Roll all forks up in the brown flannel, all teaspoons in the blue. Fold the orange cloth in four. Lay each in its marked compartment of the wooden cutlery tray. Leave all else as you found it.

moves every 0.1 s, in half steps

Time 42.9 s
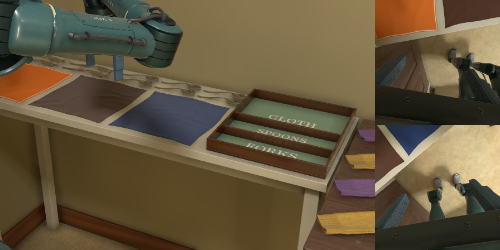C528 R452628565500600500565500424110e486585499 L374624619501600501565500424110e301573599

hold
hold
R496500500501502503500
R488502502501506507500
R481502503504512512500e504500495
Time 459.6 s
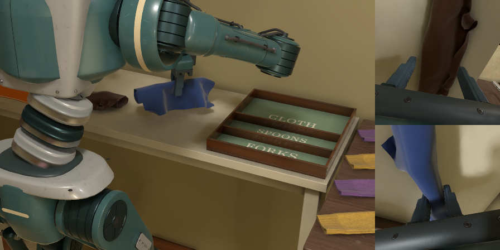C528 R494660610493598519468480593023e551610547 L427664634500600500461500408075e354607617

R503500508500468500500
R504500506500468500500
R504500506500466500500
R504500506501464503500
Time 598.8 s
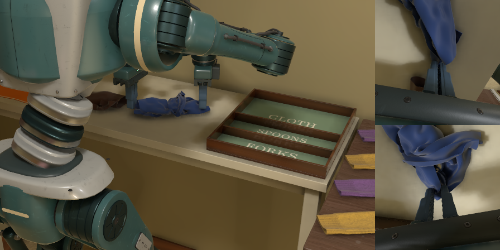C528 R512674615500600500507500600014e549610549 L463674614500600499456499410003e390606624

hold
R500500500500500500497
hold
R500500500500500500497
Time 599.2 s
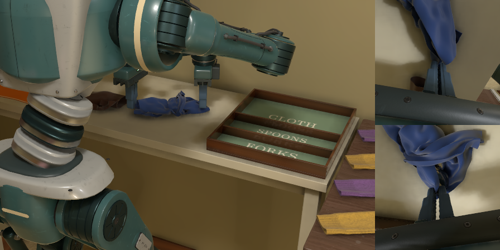C528 R513674615500600500507500600007e549610549 L463674614500600499456499410003e390606624

hold
hold
hold
hold
R500496500500502500500
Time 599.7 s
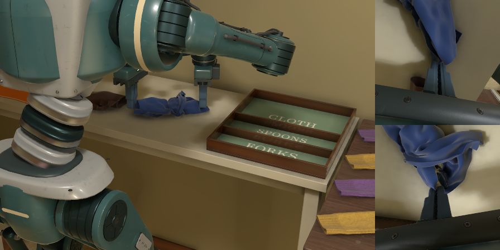C528 R512674615500600500507500600003e549610549 L463674614500600500456499410003e390606624

R498490499
R499482497500502500500
R498476495500504500500
R497474492500504500500e510484497
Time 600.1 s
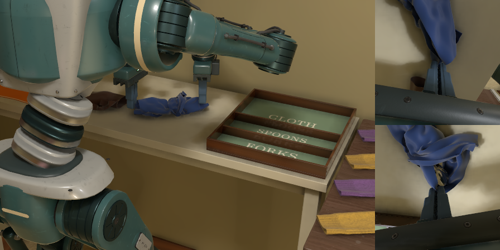C528 R512669614500600500510500600003e550609549 L463674614500600499456499410003e390606624

R497474492500504500500
R497478492500506500500
R495482491500508500500
R494488489502508501500
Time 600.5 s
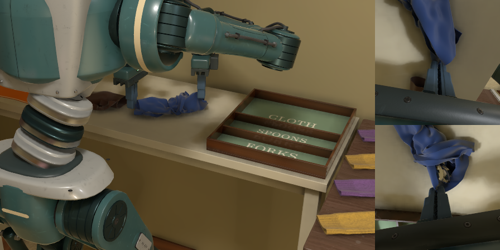C528 R511665612500600500514500599003e551607549 L463674614500600499456499410003e390606624

R493494486501510503500
R491498481503512503500
R488498478506514502500
R486498475507516503500
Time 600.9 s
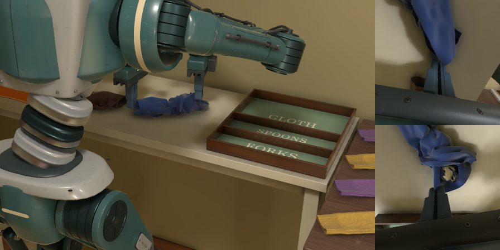C528 R509664608498600504524497597003e553607545 L463674614500600499456499410003e390606624

R485500472507518503500
R484500472507520505500
R484498472507522505500
R485498472507520505500
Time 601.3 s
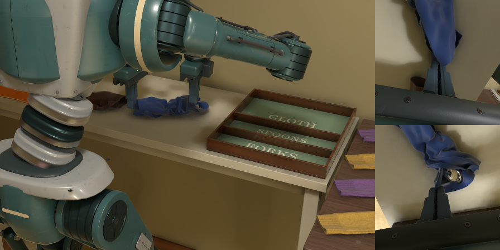C528 R505664602496599510539493592003e556609539 L463674614500600499456499410003e390606624

R485500474507520505500
R482504475507522505500
R478510474505524504500
R476516475505526504500
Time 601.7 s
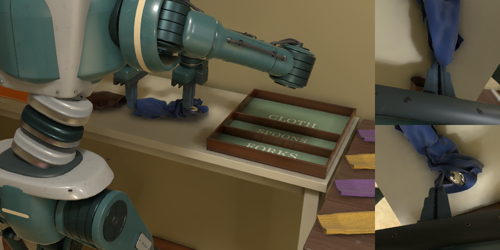C528 R502665597495599514553490585003e557611534 L463674614500600499456499410003e390606624

R473520476505526504500
R471520475504526506500
R472522478506526507500
R475522481505524504500
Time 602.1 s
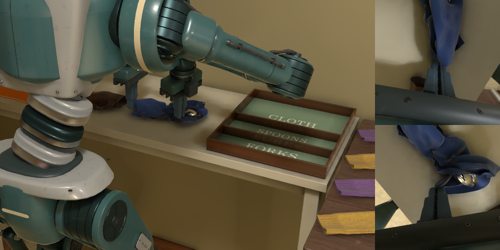C528 R495670591494598520571490570003e556616531 L463674614500600499456499410003e390606624

R478520485503520503500
R483514489503514503500
R490508494501508503500
R495504496500504500500
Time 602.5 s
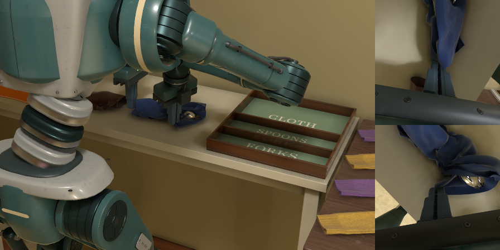C528 R492673589495597522577490563003e554619530 L463674614500600500456500410003e390606624

R498502499500502500500
hold
hold
hold
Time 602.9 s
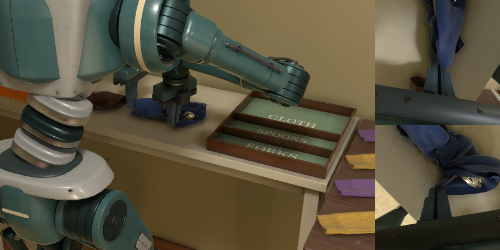C528 R492673589495597522577490562003e554620530 L463674614500600500456499410003e390606624

hold
R500502500
R498504499
R494508498
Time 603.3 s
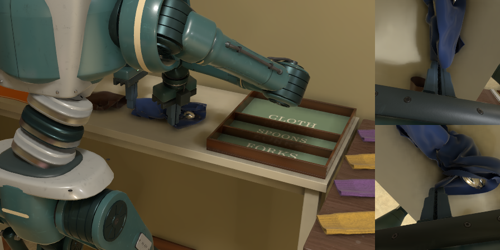C528 R492674589495597522577490563003e554620530 L463674614500600500456499410003e390606624

R493510497
R493510497
R494506500500500500505
R496504498
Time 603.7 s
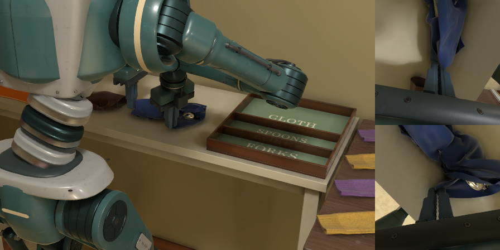C528 R490676588495597522577490562005e553621530 L463674614500600500456499410003e390606624

R499500497500500500505
R499498497
R498498499500500500504
R498496499
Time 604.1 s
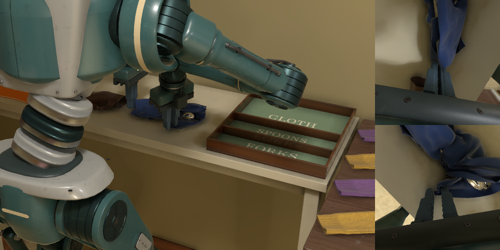C528 R490676588495598521577490562015e553621530 L463674614500600499456499410003e390606624

R500492500
R501482498
R501472498e507484505
R501466498e508482507
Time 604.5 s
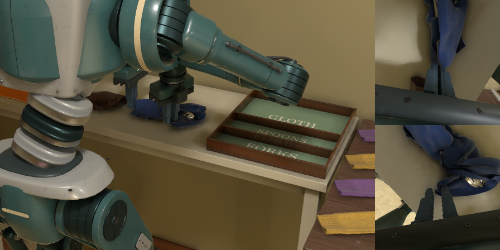C528 R490671587495597522577490563015e554620531 L463674614500600500456500410003e390606624

R501464498500500500505
R501472498
R503482499500498500505
R508490506498494499500
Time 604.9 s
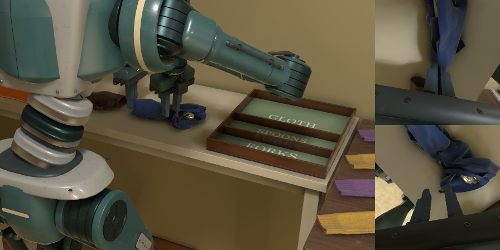C528 R491665587494597522577490564025e555617532 L463674614500600499456499410002e390606624

R513494510494488498505
R517498516493480495500
R521498522492474494505
R527498524490470494500
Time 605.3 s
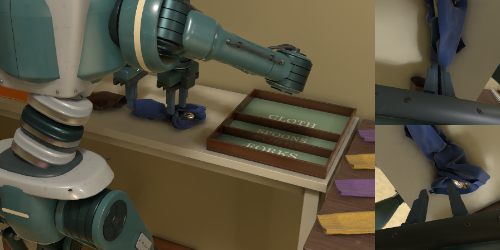C528 R495664591495599515565492576035e555614534 L463674614500600500456500410003e390606624

R528498527488466493505
R528498527488466493500
R528498527487468495505
R524500525489470495500
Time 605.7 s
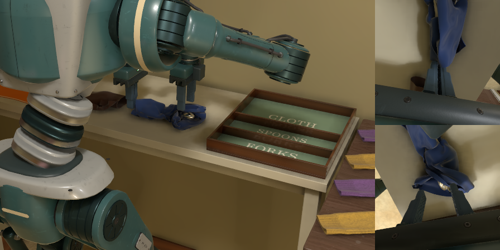C528 R501664597497600505544497590045e555611539 L463674614500600500456500410003e390606624

R521500522492474494505
R515500515493482495500
R510500508495488496500
R505500504
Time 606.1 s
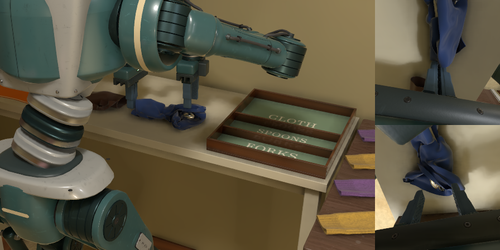C528 R504664600499600500532500595050e553609543 L463674614500600500456500410002e390606624

hold
hold
R503502499503500503496
R506504496504502506500
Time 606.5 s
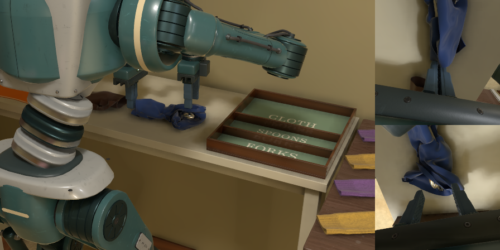C528 R504664600498600501532499595046e554609542 L463674614500600499456499410002e390606624

R511506494504502510500
R514510493505502513497
R514512493507504516500
R514510493507504514497
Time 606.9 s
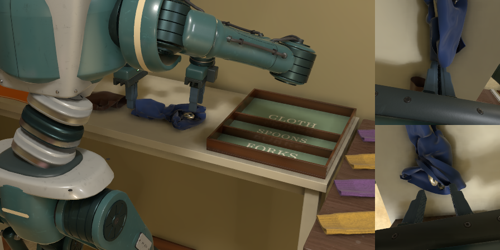C528 R507666598488599506534499594040e557610535 L463674614500600499456499410002e390606624

R511508494504502510500
R508504497503500508497
R505502498
R503500499500500500497
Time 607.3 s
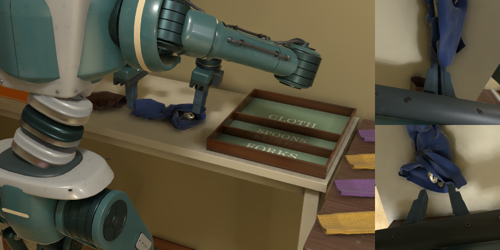C528 R509667598484598508534498594034e559609530 L463674614500600500456499410002e390606624

hold
hold
R496504498506502500500
R494508500513504501496
